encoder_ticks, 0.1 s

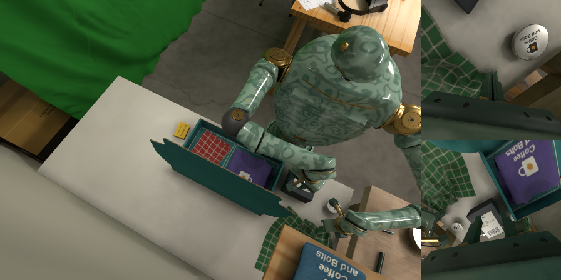R joints 108 8 -90 102 133 -109 -34, 405 31 974, -1 -1 -100, -29 -96 1, 40. L joints 71 52 -76 110 103 -106 -60, 457 250 810, 0 1 -100, -51 86 1, 2. Torso joints 265. Base. Camera 752 -172 1864, -35 -17 -92, -47 88 2
3278,2139,1018,3209,3558,808,1659,40,2852,2645,1187,3305,3219,846,1370,2,265,0,0,2048

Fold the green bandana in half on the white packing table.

3250,2098,1014,3158,3525,813,1634,40,2856,2652,1191,3310,3229,840,1349,2,265,0,0,2048
